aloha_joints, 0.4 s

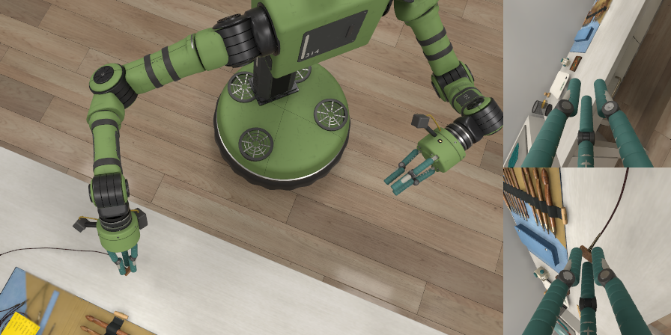R joints -38 72 58 98 68 -73 -93, 423 -629 84, 56 -25 -79, -81 2 -58, 14. L joints 46 20 -21 112 -98 71 -43, 496 -24 211, 24 -94 -24, -92 -13 -38, 20. Torso joints 533. Camera 559 -385 1105, -23 10 -97, 38 92 1
[0.796, 0.344, -0.359, 1.949, -1.709, 1.248, -0.742, 0.19, -0.668, 1.253, 1.017, 1.708, 1.181, -1.281, -1.620, 0.14, 0.533]

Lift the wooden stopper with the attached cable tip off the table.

[0.831, 0.196, -0.421, 1.675, -1.618, 1.203, -1.203, 0.19, -0.575, 1.336, 0.825, 1.843, 1.133, -1.007, -0.846, 0.00, 0.533]
